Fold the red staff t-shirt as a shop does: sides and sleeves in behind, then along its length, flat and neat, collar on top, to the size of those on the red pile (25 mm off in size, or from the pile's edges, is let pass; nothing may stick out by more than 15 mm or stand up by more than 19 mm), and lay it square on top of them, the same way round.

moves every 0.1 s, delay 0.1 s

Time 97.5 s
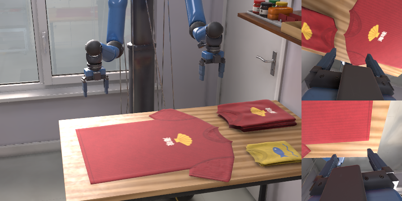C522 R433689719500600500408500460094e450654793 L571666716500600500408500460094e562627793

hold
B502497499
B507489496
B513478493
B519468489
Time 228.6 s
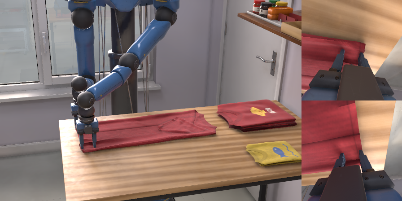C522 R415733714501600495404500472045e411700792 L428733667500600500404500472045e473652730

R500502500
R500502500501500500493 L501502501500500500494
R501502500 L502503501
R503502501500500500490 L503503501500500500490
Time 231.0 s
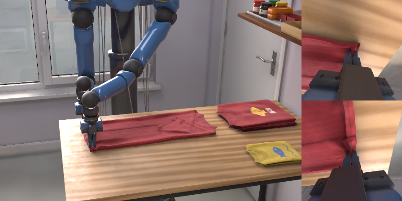C522 R419733715501600495404499472008e410699793 L433733668499600500404499472008e477661734

L501503501
R501499500e500496501 L501500501e500496501
R501493500e500490501 L501494501e500490500
R500487500e500484501 L501487500e500484500
R500481500e500481500 L501480500e500481501
R500475501e500480499 L500475501e500481501
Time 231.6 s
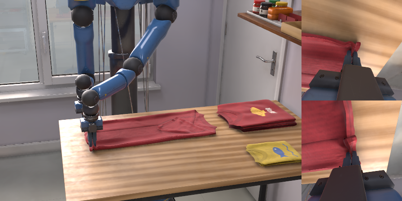C522 R419730715501600495404500472008e410696793 L433730668499600500404499472008e477658734

R500475501e500480499 L500476501e500481501
R500479500e500480499 L500479501e500481501
R500481499e500480500 L500480500e500480500
R500480500e500480500 L500480500e499480500
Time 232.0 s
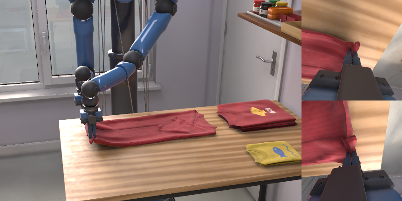C522 R419720715501600495404500472008e410687793 L433720669499600500404499472008e477649734

R500480500e500480500 L500480500e500480500
R500479500e500480500 L500479500e500480500
R500480500e500480500 L500480500e499480500
R500481500e500480500 L500480500e500480500
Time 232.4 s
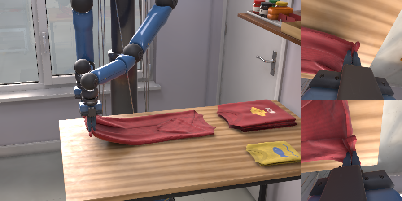C522 R419711715501600495404500472008e410678793 L433711669499600500404500472008e477640734

R500481501e500480500 L500480500e500480501
R500480500e500480500 L500480500e500480501
R500481500e500480500 L500481500e499480500
R500481500e500480500 L500481500e499480500
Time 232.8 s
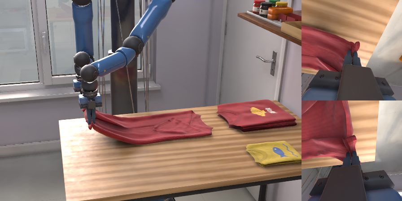C522 R419702715501600495404500472008e410669793 L433702669499600500404499472008e477631734

R500480501e500480500 L500480500e500481501
R500480501e500480500 L500481501e500481501
R500481500e500480501 L500482501e499480500
R500485500e500480501 L500484500e499478500
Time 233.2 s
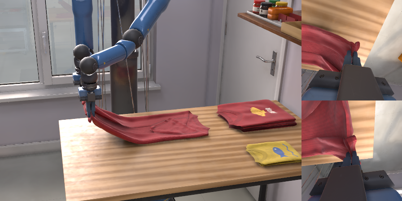C522 R419693715501600495404500472008e410660793 L433693669499600500404499472008e477623734

R500490500e500484502 L500489500e499482499
R500495500 Le499492500
hold
hold
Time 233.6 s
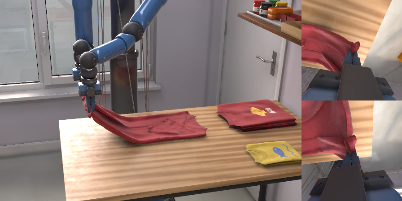C522 R419689715501600495404500472008e410654793 L433689669499600500404500472008e477616734

R500499500
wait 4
L500499500
hold
hold
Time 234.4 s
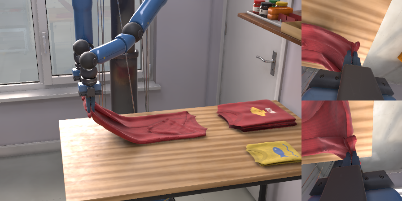C522 R419689715501600495404500472008e410654793 L433689669499600500404500472008e477616734

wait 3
B500501500
B499505500
B498513500
B496522500
B495530500
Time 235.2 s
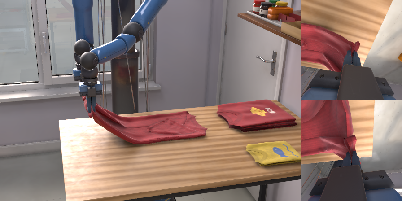C522 R421689715502600495404500472008e413654794 L435689669500600500404500472008e479616735

B494537500
B493543499
B492548499
B492552499
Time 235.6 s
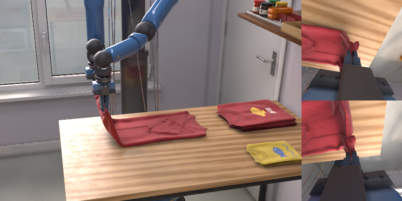C522 R434689719501600495404500472008e428654799 L448689673500600500404500472008e495616739

B491555500
B491556500
B491556500
B491555499
